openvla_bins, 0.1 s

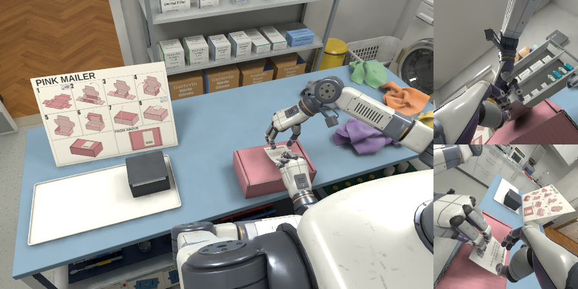R 205 -3 966, -1 68 73, -100 4 -6, 36, tips 15 21 124, 24 72 125, 7 72 126, -10 40 66, -22 39 60. L 213 47 930, -22 -31 92, 10 93 34, 0, tips 15 -41 124, 24 -53 125, 7 -53 125, -10 -43 56, -22 -42 51. Base. Camera 833, 1 -68 -74

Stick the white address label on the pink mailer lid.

127 133 132 128 128 128 97 128 128 128 128 128 128 128 128 128 128 128 128 128 128 128 127 128 129 128 128 128 1 128 128 128 128 128 128 128 128 128 128 128 128 128 128 128 128 128 128
